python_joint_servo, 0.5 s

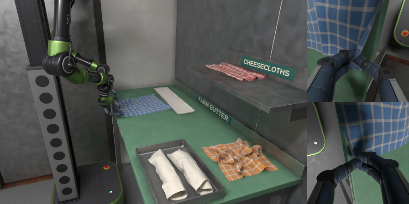R joints -50 -26 95 7 -77 48, 247 -84 823, 50 0 -86, 86 0 50, 0, tips 0 -2 141, 12 6 145, -12 6 145. L joints -27 -30 98 5 -76 25, 260 156 822, 50 0 -86, -86 -1 -50, 0, tips 0 0 144, 12 -7 146, -12 -7 146. Torso joints 818. Base. Camera 103 -1269 1393, 28 88 -39, 95 -31 -1
right.servo_j([-0.872, -0.446, 1.664, 0.130, -1.336, 0.833])
right.gripper.move(0.000)
right.move_thumb(0.000, -0.002, 0.141)
right.move_index(0.012, 0.006, 0.145)
right.move_middle(-0.012, 0.006, 0.145)
left.servo_j([-0.465, -0.530, 1.706, 0.082, -1.326, 0.444])
left.gripper.move(0.000)
left.move_thumb(0.000, 0.000, 0.144)
left.move_index(0.012, -0.007, 0.146)
left.move_middle(-0.012, -0.007, 0.146)
torso.move(0.818)
base.move(0.000, 0.000, 0.000)

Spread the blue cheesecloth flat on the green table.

right.servo_j([-0.873, -0.442, 1.656, 0.136, -1.334, 0.830])
right.move_thumb(0.000, 0.009, 0.135)
right.move_index(0.012, -0.006, 0.140)
right.move_middle(-0.012, -0.005, 0.139)
left.servo_j([-0.467, -0.531, 1.702, 0.084, -1.324, 0.443])
left.move_thumb(0.000, -0.016, 0.134)
left.move_index(0.012, 0.009, 0.138)
left.move_middle(-0.012, 0.008, 0.139)
